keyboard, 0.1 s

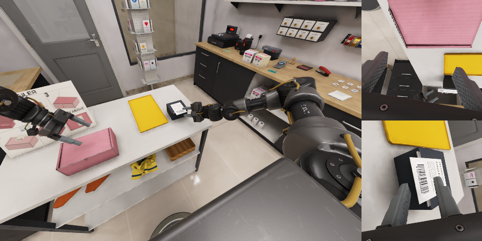R 30 513 576, -71 46 53, -21 -87 45, 35. L -445 433 340, 57 82 11, -15 -3 99, 94. Base. Head -26 46. Camera 612, 0 72 70, 100 0 0

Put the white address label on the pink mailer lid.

R> a5 f4 w4
